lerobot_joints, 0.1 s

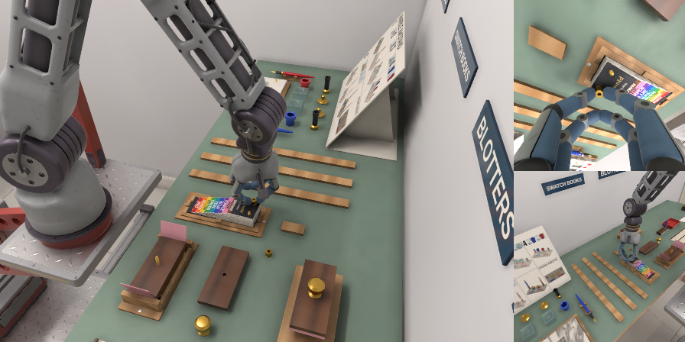R joints -14 19 129 25 39 143, 656 158 910, -13 24 -96, -87 -50 -1, 8, tips 19 -12 147, 18 13 146, -18 6 144, -18 -6 144. Torso joints 384. Base. Camera 845 -433 1498, -22 73 -65, 96 29 0
{"j1.pos": -13.8, "j2.pos": 19.3, "j3.pos": 129.1, "j4.pos": 25.2, "j5.pos": 38.6, "j6.pos": 143.2, "grip.pos": 7, "thumb_x.pos": 18.7, "thumb_y.pos": -11.9, "thumb_z.pos": 146.8, "index_x.pos": 18.4, "index_y.pos": 12.6, "index_z.pos": 146.4, "middle_x.pos": -18.4, "middle_y.pos": 5.8, "middle_z.pos": 143.5, "ring_x.pos": -18.4, "ring_y.pos": -5.9, "ring_z.pos": 143.6, "t1.pos": 384.0, "forward.pos": 0.0, "left.pos": 0.0, "turn_left.pos": 0.0}

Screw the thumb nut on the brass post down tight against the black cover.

{"j1.pos": -13.8, "j2.pos": 19.3, "j3.pos": 129.0, "j4.pos": 25.1, "j5.pos": 38.7, "j6.pos": 143.0, "grip.pos": 0, "thumb_x.pos": 18.7, "thumb_y.pos": -5.9, "thumb_z.pos": 144.3, "index_x.pos": 18.4, "index_y.pos": 4.6, "index_z.pos": 143.4, "middle_x.pos": -18.4, "middle_y.pos": 2.3, "middle_z.pos": 141.6, "ring_x.pos": -18.4, "ring_y.pos": -2.4, "ring_z.pos": 141.6, "t1.pos": 384.0, "forward.pos": 0.0, "left.pos": -0.1, "turn_left.pos": 0.0}
